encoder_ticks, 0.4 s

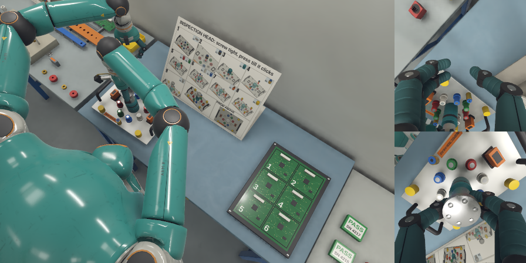R joints 102 -9 -66 53 83 -93 29, 370 230 111, 0 0 -100, 62 78 0, 26, tips 0 -22 144, 12 22 145, -12 21 146. L joints 83 69 -76 80 -84 83 -17, 526 353 104, 1 0 -100, 70 -71 1, 30, tips 0 24 145, 12 -23 146, -12 -23 146. Torso joints 486. Base. Camera 99 -273 897, 36 24 -90, 60 -80 2
3203,1950,1293,2655,2993,989,2381,26,0,-22,144,12,22,145,-12,21,146,2997,2834,1178,2958,1096,2989,1852,30,0,24,145,12,-23,146,-12,-23,146,486,0,0,2048

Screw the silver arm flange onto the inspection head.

3186,1937,1317,2643,2961,975,2989,11,0,4,132,12,1,138,-12,0,138,2997,2834,1178,2956,1096,2989,1851,30,0,23,145,12,-23,146,-12,-22,146,486,0,0,2048
